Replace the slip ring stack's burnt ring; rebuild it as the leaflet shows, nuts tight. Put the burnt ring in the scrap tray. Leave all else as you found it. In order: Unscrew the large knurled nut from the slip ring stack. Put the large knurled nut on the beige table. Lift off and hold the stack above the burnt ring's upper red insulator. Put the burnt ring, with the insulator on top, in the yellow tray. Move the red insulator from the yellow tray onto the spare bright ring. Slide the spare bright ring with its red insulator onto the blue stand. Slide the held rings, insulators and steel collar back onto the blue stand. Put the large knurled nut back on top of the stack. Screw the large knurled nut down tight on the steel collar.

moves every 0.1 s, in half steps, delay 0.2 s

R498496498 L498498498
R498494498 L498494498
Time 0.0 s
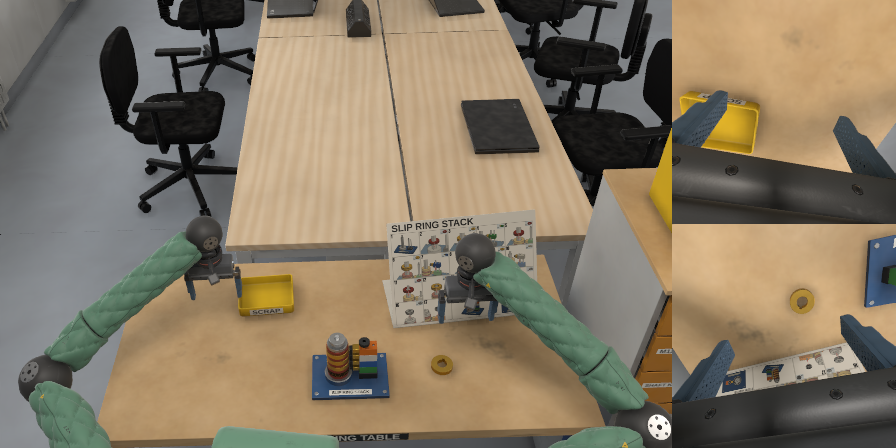C541 R570818526500600500400500495110e650817446 L413830561500600500400500495110e320827493

R497486496e497492508 L500486498e505494505
R497476496e497482508 L499478496e507484505
R499468496e497474508 L497468496e505474505
R498462498e497468508 L497462496e507468505
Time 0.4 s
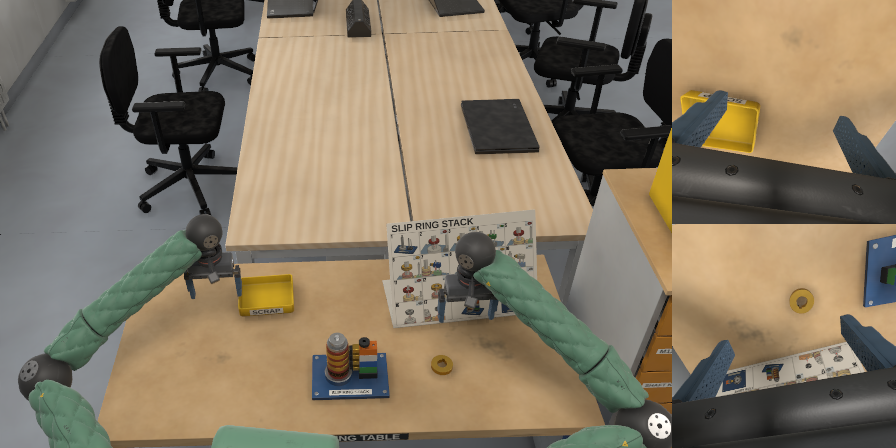C541 R570815526500600500400500495110e650815446 L413826561500600500400500495110e320825493

R498452498e495462511 L498454498e509464507
R498446498e494460513 L498446498e511460507
R498450498e496462513 L498450498e509462507
R498454498e495460511 L500454498e507460505
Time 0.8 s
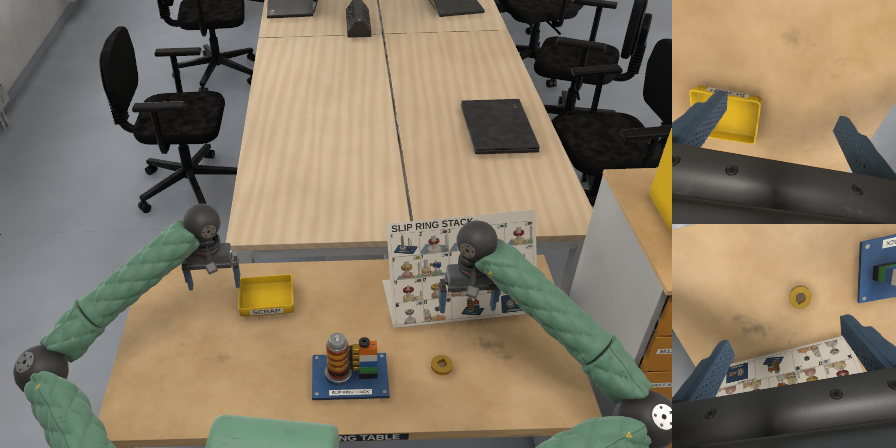C541 R570806526500600500400500495110e650806446 L412817561500600500400500495110e320816493

R498454498e497458508 L500456498e507460505
R497452496e497458508 L497454496e506462503
R497452496e495460511 L497454496e507460505
R497450496e495458511 L497452496e507458505
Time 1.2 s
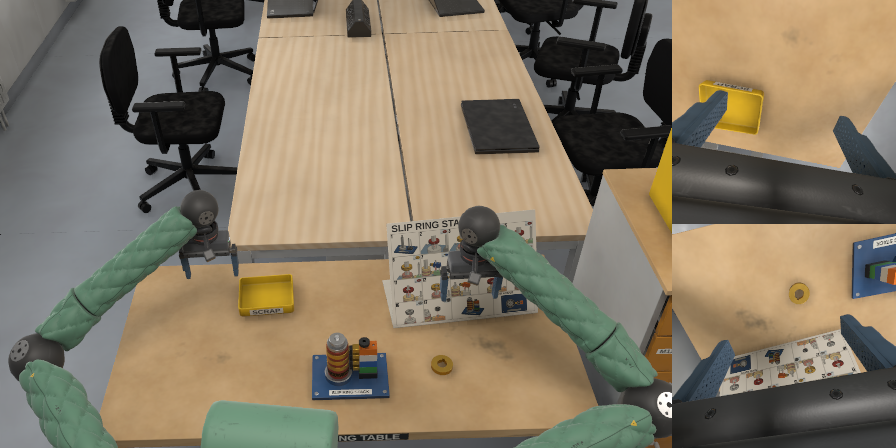C541 R570796526500600500400500495110e650797446 L413808561500600500400500495110e321806493

R498452498e497456508 L498454498e506460503
R498454498e497458508 L498456498e507460505
R498454498e497460508 L498456498e506462503
R497452496e495458511 L498452498e507460505
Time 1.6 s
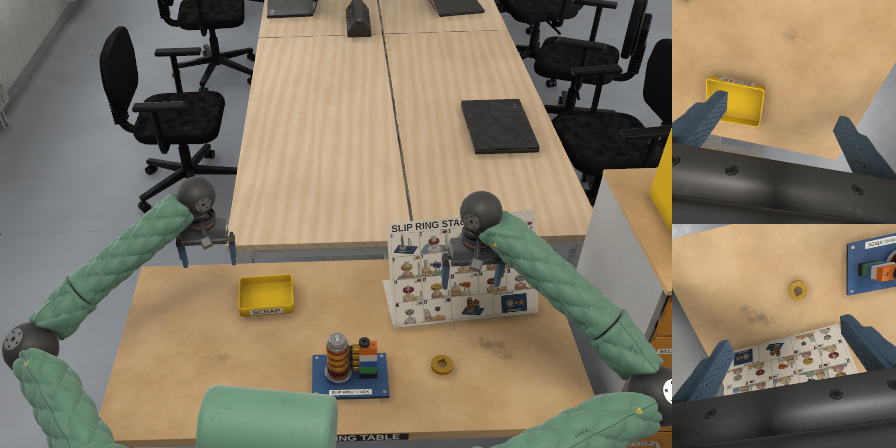C541 R570786526500600500400500495110e650787446 L413798561500600500400500495110e320796493

R497450496e495458511 L497450496e507458505
R497452496e495460511 L497452496e507458505
R498456498e495462511 L497456496e507462505
R498458498e495464511 L500460498e509466507
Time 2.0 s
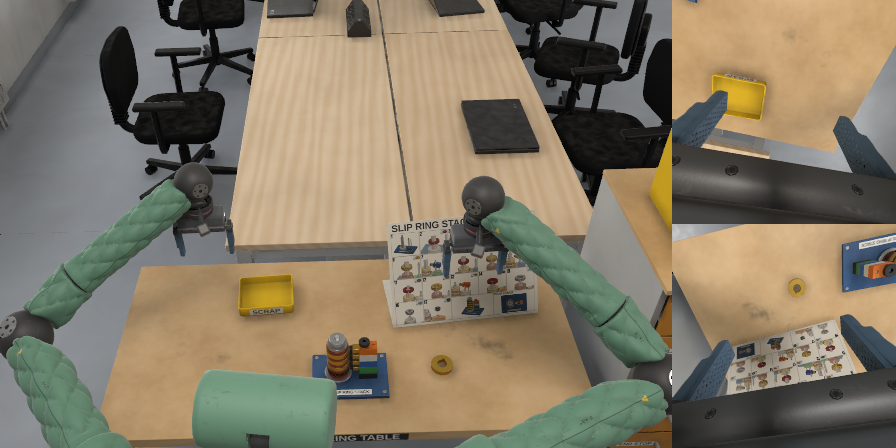C541 R570775526500600500400500495110e650777446 L412787561500600500400500495110e320786493

R498462498e495466511 L500464498e509470507
R497460496e495466511 L498460498e507468505
R497458496e495464511 L497458496e507464505
R497456496e495462511 L497458496e507464505
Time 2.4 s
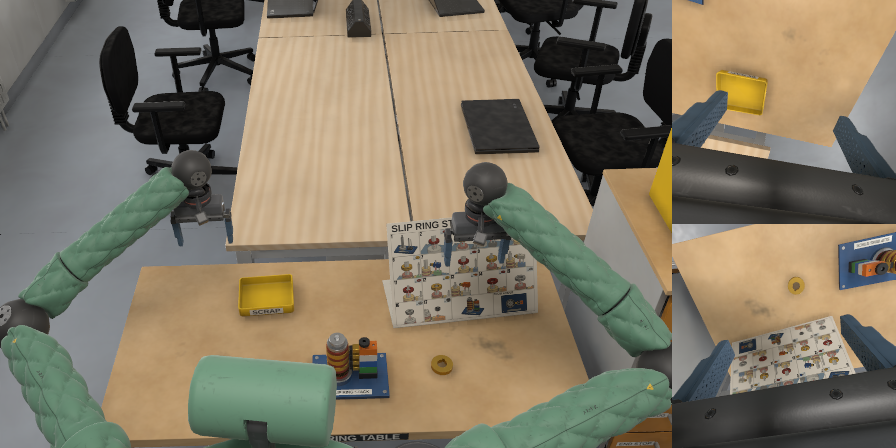C541 R570768526500600500400500495110e650769446 L413780561500600500400500495110e320778493

R497458496e497460508 L497460496e509466505
R498464498e497462506 L498464498e506464503
R498472498e497470508 L498472498e505472505
R497482496e495486511 L498482498e507488505
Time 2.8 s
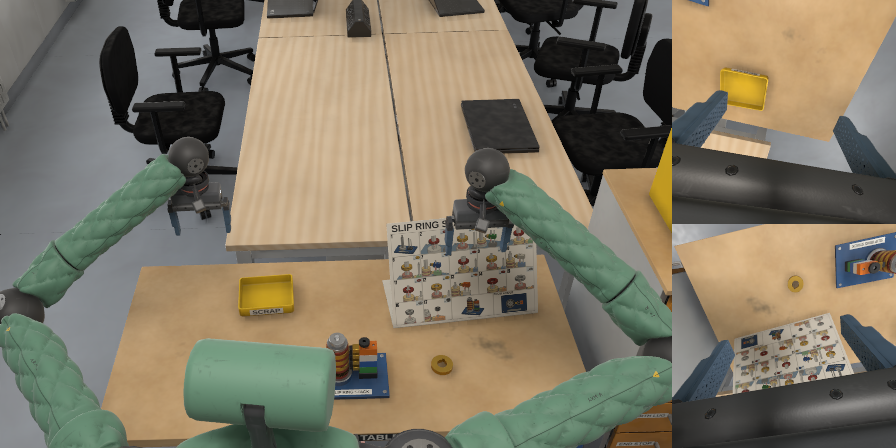C541 R570760526500600500400500495110e650759446 L413771561500600500400500495110e320769493

hold
R498494498
hold
hold
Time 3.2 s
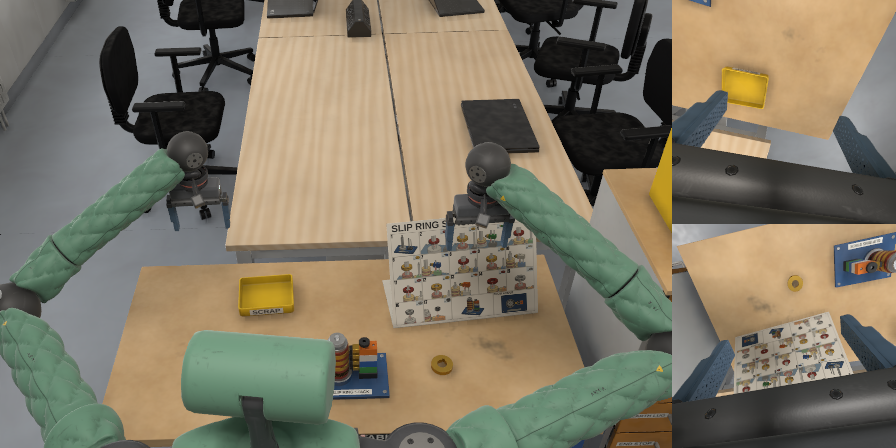C541 R570758526500600500400500495110e651757445 L413770561500600500400500495110e320767493

hold
B499501500
L497496496 B496507500
B491518500
B486530499
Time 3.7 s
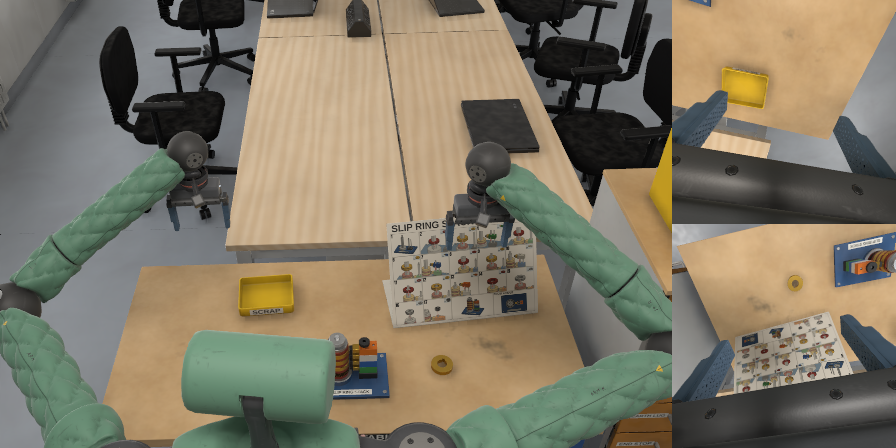C541 R569758525500600500400500495110e649757445 L412770560499600500400499495110e319767492

B480540499
B477547499
B474552500
B473553500
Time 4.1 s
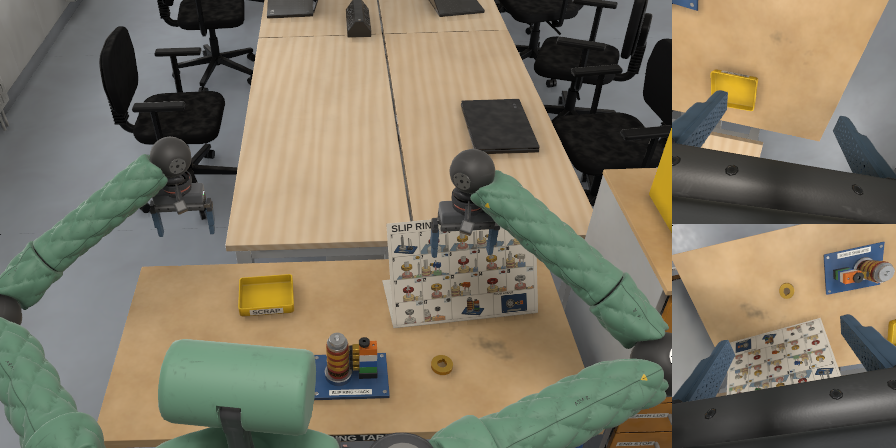C541 R555758517500600500400500495110e633757436 L398769553500600500400500495110e301767482

B474552500
B476548500
B480540500
B484531500
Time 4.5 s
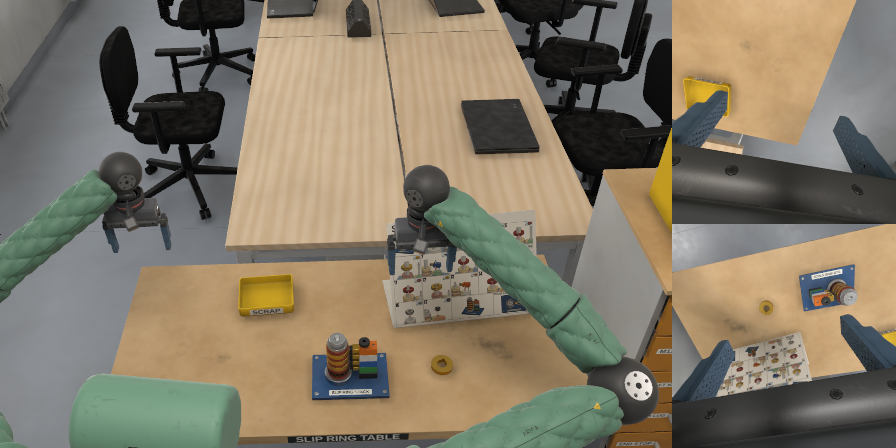C541 R532757504500600500400500496110e611757423 L375769540500600500400500496110e281767471

B489520500
B495509501
hold
hold
